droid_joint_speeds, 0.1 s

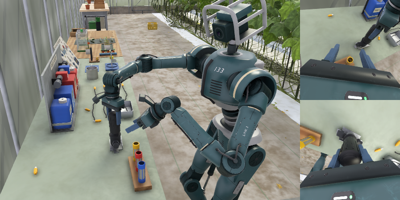R joints 87 20 -86 67 -93 93 -164, 564 -111 146, -1 -1 -100, 52 -85 0, 51. L joints 43 33 -37 118 -132 74 15, 519 79 210, 60 -50 -62, -64 -77 0, 64. Torso joints 434. Base. Camera 754 1057 792, -28 -86 -42, -95 30 0

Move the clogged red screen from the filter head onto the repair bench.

[0.05, 0.00, 0.02, 0.00, 0.02, 0.05, -0.01, 0.62, 0.00, 0.01, 0.00, 0.00, 0.00, 0.00, 0.00, 0.42, 0.000, 0.000, 0.000, 0.00]
